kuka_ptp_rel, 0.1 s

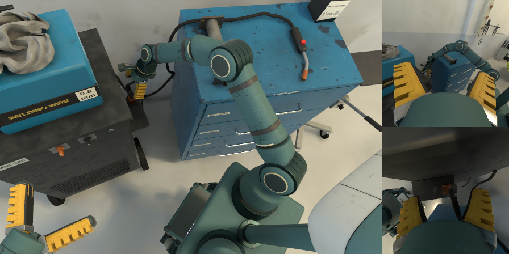R joints 9 52 -5 78 17 37 96, 684 -226 939, 24 38 -89, 84 -54 0, 76. L joints 2 0 -17 102 64 94 71, 439 213 1410, 14 -99 -7, -99 -14 -2, 87. Torso joints 158. Camera 275 157 1887, 11 -37 -92, -83 -55 12

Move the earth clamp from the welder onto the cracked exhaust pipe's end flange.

R: PTP_REL {A1 -0.05, A2 1.05, A3 0.08, A4 -0.57, A5 0.13, A6 -0.50, A7 -0.04}
R: GRIP(75.8)
L: PTP_REL {A1 -0.01, A2 -0.06, A3 0.01, A4 0.04, A5 -0.01, A6 -0.02, A7 0.01}
